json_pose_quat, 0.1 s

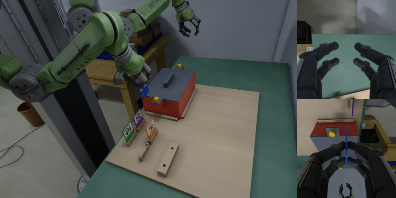R 351 70 205, -4 42 -91, -100 -10 0, 0, tips 18 -6 146, 18 7 146, -18 6 146, -18 -7 146. L 326 617 187, 22 37 -90, 97 5 25, 30, tips 18 23 146, 18 -23 147, -18 -23 146, -18 23 147. Base. Camera 732 -378 565, -50 62 -60, 84 53 -16
{"right": {"position": [0.351, 0.070, 0.205], "rotation": [0.147, -0.723, 0.656, 0.160], "gripper": 0.000, "thumb": [0.018, -0.006, 0.146], "index": [0.018, 0.007, 0.146], "middle": [-0.018, 0.006, 0.146], "ring": [-0.018, -0.007, 0.146]}, "left": {"position": [0.326, 0.617, 0.187], "rotation": [0.046, -0.656, -0.722, -0.215], "gripper": 0.030, "thumb": [0.018, 0.023, 0.146], "index": [0.018, -0.023, 0.147], "middle": [-0.018, -0.023, 0.146], "ring": [-0.018, 0.023, 0.147]}, "base": [0.000, 0.000, 0.000]}

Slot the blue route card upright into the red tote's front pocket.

{"right": {"position": [0.326, 0.121, 0.206], "rotation": [0.160, -0.720, 0.653, 0.174], "thumb": [0.018, 0.010, 0.138], "index": [0.018, -0.016, 0.133], "middle": [-0.018, -0.015, 0.134], "ring": [-0.018, 0.014, 0.134]}, "left": {"position": [0.325, 0.617, 0.188], "index": [0.018, -0.024, 0.146]}}
